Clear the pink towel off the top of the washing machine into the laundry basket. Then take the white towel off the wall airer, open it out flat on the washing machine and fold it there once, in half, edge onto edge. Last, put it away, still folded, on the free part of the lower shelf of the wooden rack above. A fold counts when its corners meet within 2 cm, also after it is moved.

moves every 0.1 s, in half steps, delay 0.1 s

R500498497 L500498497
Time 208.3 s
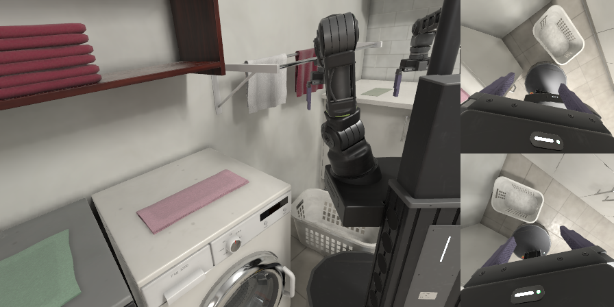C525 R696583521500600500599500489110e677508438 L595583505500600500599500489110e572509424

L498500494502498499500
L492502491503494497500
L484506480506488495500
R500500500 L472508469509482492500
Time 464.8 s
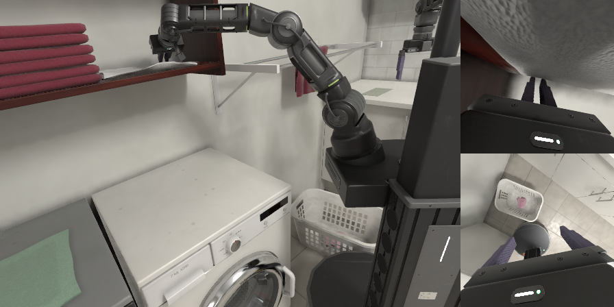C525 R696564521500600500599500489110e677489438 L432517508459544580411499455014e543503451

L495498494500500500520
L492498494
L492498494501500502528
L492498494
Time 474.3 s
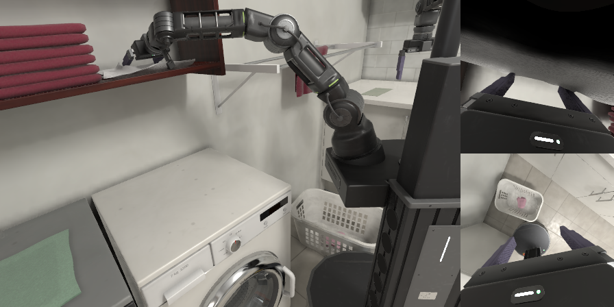C525 R696564521500600500599500489110e677489438 L415517491439537570425500434108e540505449

L527500514499502498500
L528500516499504498500
L527500514
L524500511500502500500
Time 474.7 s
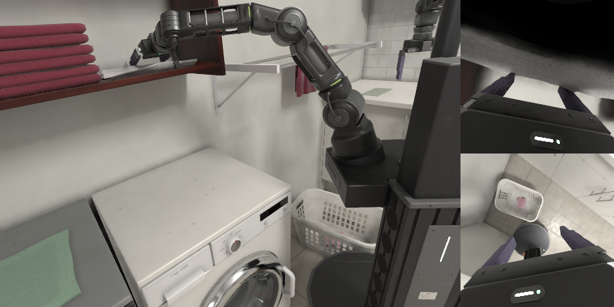C525 R696564521500600500599500489110e677489438 L421517494440537571423500436108e545501447

L522502511500504500500
L516502507
L511500504
hold
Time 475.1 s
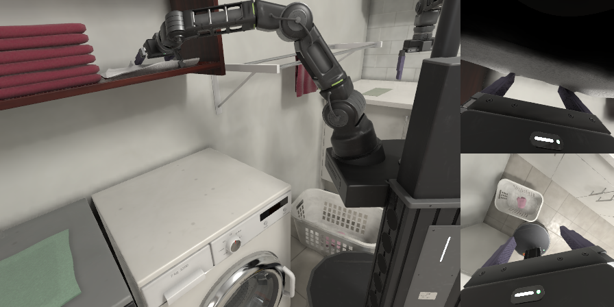C525 R696564521500600500599500489110e677489438 L424517496442537572422500437108e548499446

hold
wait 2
L503496500
L504492499499500498500
L507488496
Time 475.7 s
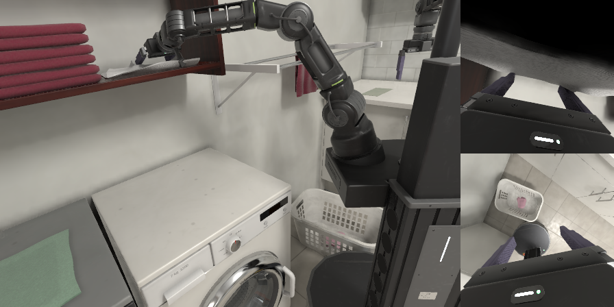C525 R696564521500600500599500489110e677489438 L425517497442537572422500437108e549498445

L512484493497502500500
L516482492496502498500
L518482490497502497500
L518484490497502497500
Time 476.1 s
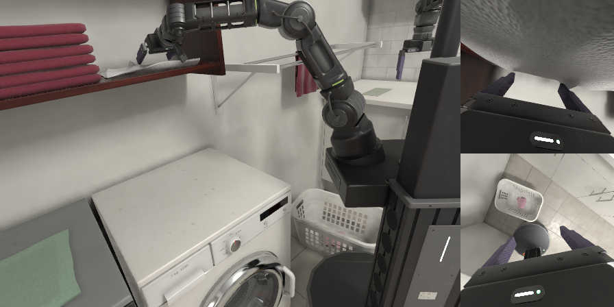C525 R696564521500600500599500489110e677489438 L427514496443540572421500438108e550498444

L516488492
L512492495
hold
L503496497
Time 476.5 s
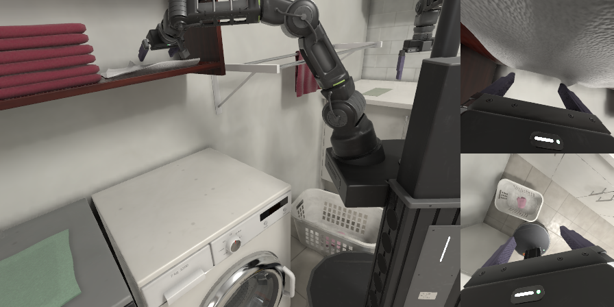C525 R696564521500600500599500489110e677489438 L430512494444541572421500439108e551497443

hold
hold
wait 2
L496498495500498500500
L485496491500496500500
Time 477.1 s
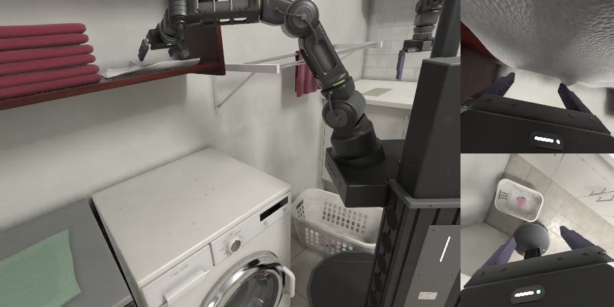C525 R696564521500600500599500489110e677489438 L430512494444541572421500439108e551497443

L472492484500492500500
L459490479501486502500
L451488475501484502500
L447488473501482502497
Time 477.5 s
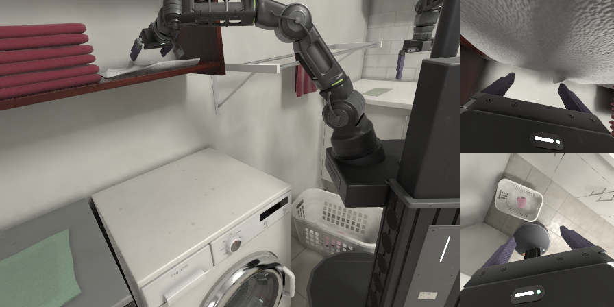C525 R696564521500600500599500489110e677489438 L422511491438541568426500433108e548499446

L444494473503482503500
L444496473503484503500e461534522
L446498475501484502500
L448500481501484502500
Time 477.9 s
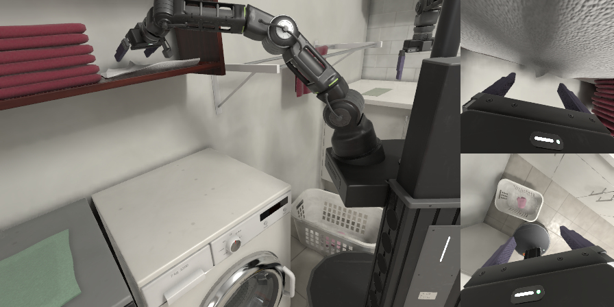C525 R696564521500600500599500489110e677489438 L409510485430540560435500424105e539506450

L454500478503484503500
L461498480501486504500
L473498486500490503500
L484500490
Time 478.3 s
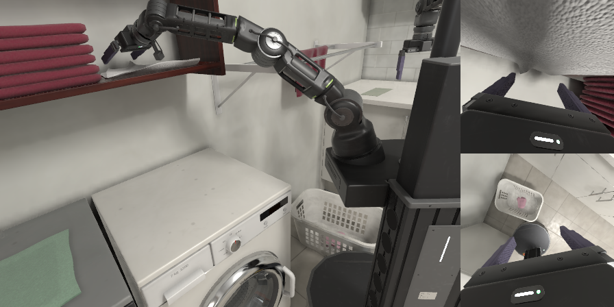C525 R696564521500600500599500489110e677489438 L399511481424538552444500417105e531514451

L493498495501498502500
hold
hold
hold
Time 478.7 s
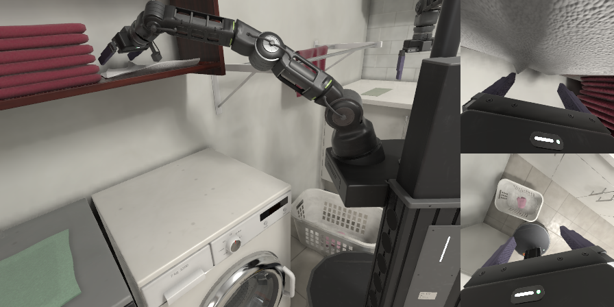C525 R696564521500600500599500489110e677489438 L397511481423538551445500417105e528516450

hold
L511496504500504500500
L524496511500508500500
L542496520500512500500
L556496527500516500500
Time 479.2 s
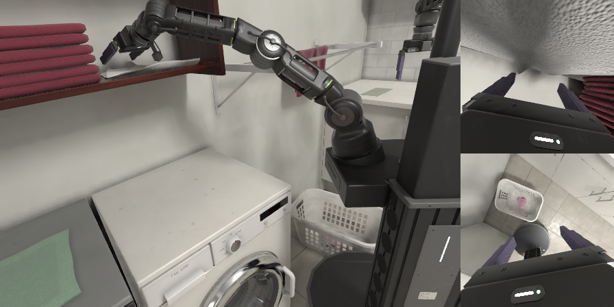C525 R696564521500600500599500489110e677489438 L399511482424538553443500418105e530514451

L562496532500520500500
L561498533502522499503
L557502531502520499500
L554506531500518500500
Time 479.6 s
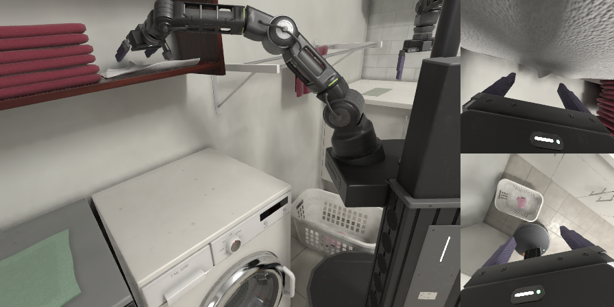C525 R696564521500600500599500489110e677489438 L412510489432537564431500427105e540505450

L552510529500518500500
L548514528500518500500
L535516521500514500500
L523514512500508500500
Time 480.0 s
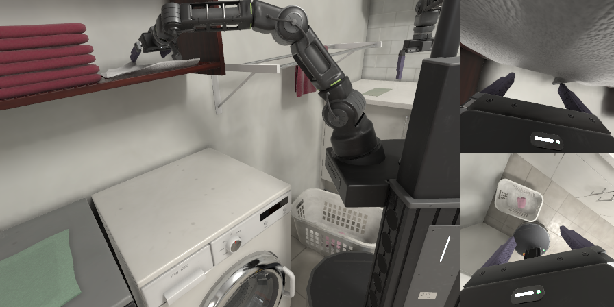C525 R696564521500600500599500489110e677489438 L423513496442537572422500437108e546500447

L512514505
L507512502
L506508501
L506504501
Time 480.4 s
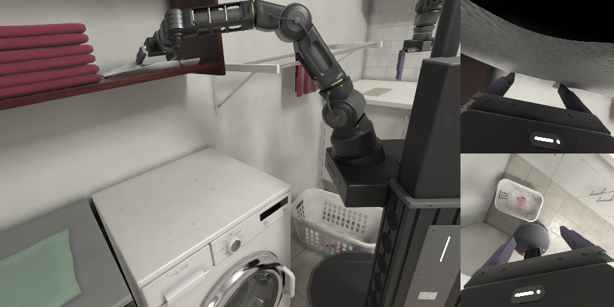C525 R696564521500600500599500489110e677489438 L425516498444536574420500440108e548499446

L510504502499502498500
L517504505
L523502507500502497500
L529502510500504497500
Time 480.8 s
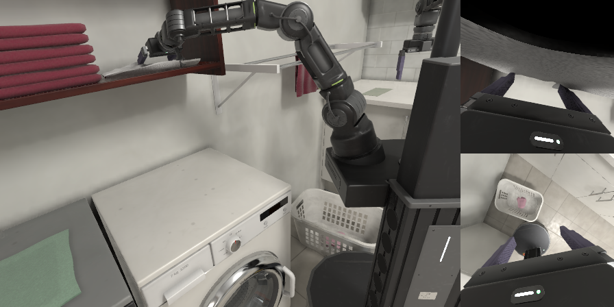C525 R696564521500600500599500489110e677489438 L427517499444537575420499440108e549498445

L530502512
L529502510500504497500
L522502508
L515500506
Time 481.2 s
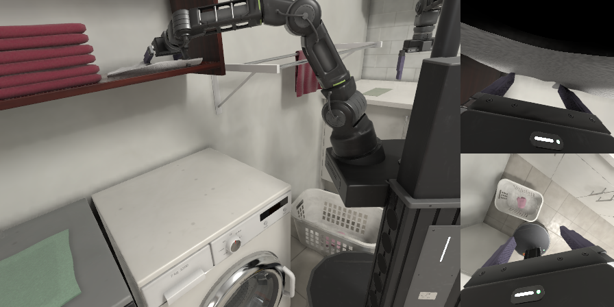C525 R696564521500600500599500489110e677489439 L432517501446536576418499442108e553496441

L510496502
L504490499500500497496
L497482497
L491476495502498499489
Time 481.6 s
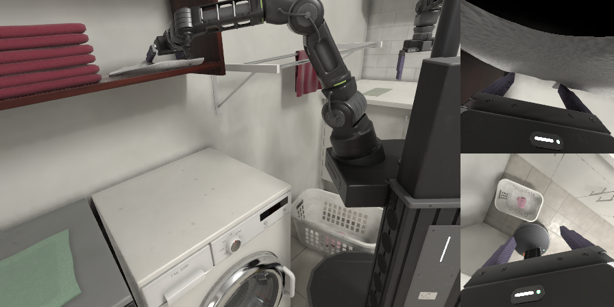C525 R696564521500600500599500489110e677489438 L434516501447537576418500443108e554495441

L480476488500496500500
L468482483500492500485
L461488480500492500500
L459490479500492500492
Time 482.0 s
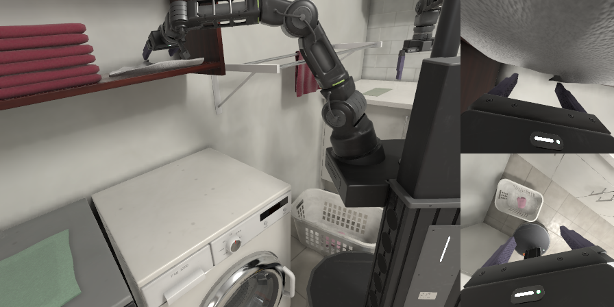C525 R696564521500600500599500489110e677489438 L429512499445537574420500440089e551497444

L462496479501494502500
L465500479501494502494
L468502480
L472504482500496500497
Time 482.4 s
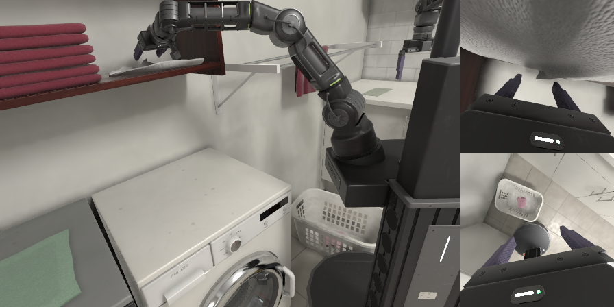C525 R696564521500600500599500489110e677489438 L419511495441538571423500436075e541504449

L477502485
L487500490501498502500
hold
L502498499
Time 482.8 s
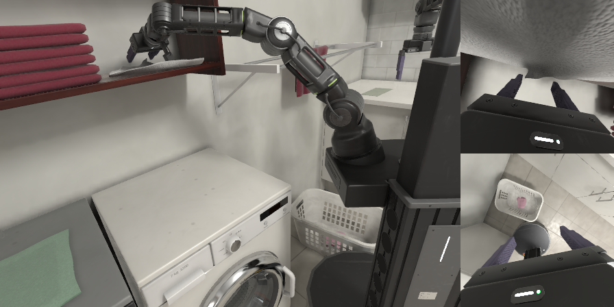C525 R696564521500600500599500489110e677489438 L414512492440537570424500435072e538507450

hold
L502498499
hold
hold
L506498501500504500497
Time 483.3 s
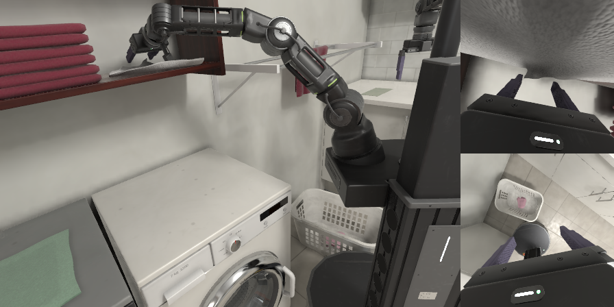C525 R696564521500600500599500489110e677489438 L414512492439537570424500435072e538507450

L508500504500510500493
L512506508500518503500
L514510511500522503491
L515510509498520501500
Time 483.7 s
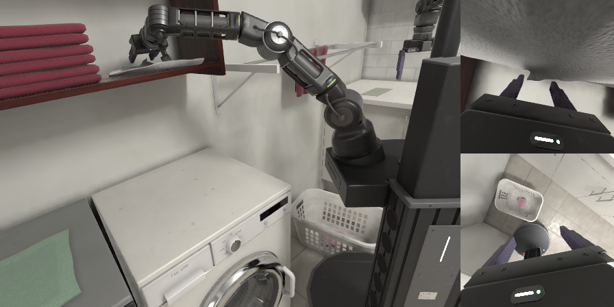C525 R696564521500600500599500489110e677489438 L416514494446537576418499442063e535509450

L511510504498514501500
L507510502
L504510502501504502500
L503506500
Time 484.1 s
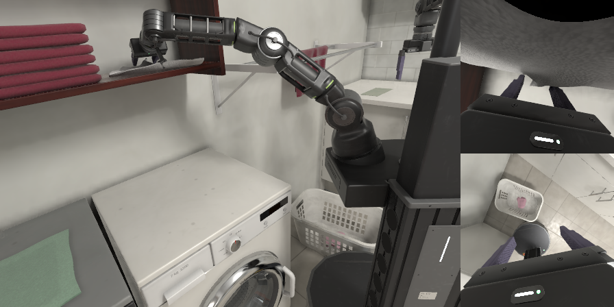C525 R696564521500600500599500489110e677489439 L417516495453537580414498450063e531513449

L503506497
L503502497
hold
hold
hold
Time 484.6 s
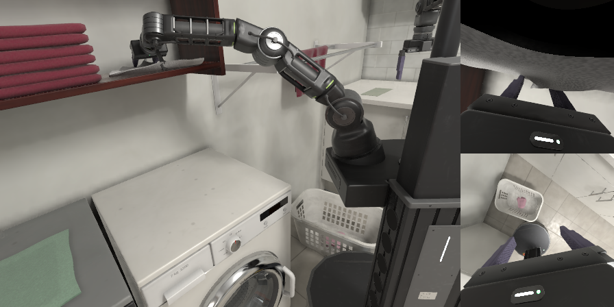C525 R696564521500600500599500489110e677489438 L417517495453536581413498450063e531513449

hold
L502502499
L502502499497500500503
L500504497497500500503
L500504497499498498507
L499504496499496498500
L496504493498494501512
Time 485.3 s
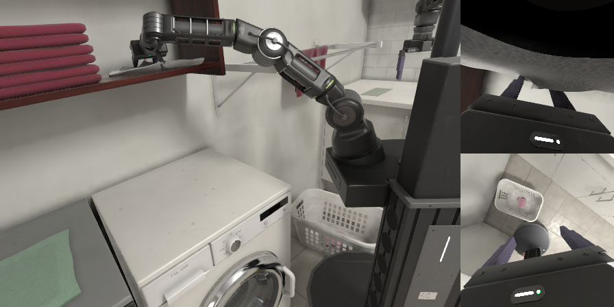C525 R696564521500600500599500489110e677489438 L417517495453537580413498450063e531513449

L496504493498494501500
L498504494499494498506
L495504494499494498500
L496504493499494498505
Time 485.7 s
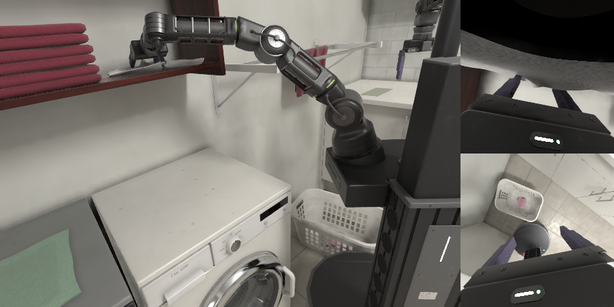C525 R696564521500600500599500489110e677489438 L416517494450537578415498447080e532512449

L495504491497492500500
L496504493497492500505
L496504493499494498500
L496504493499494498506
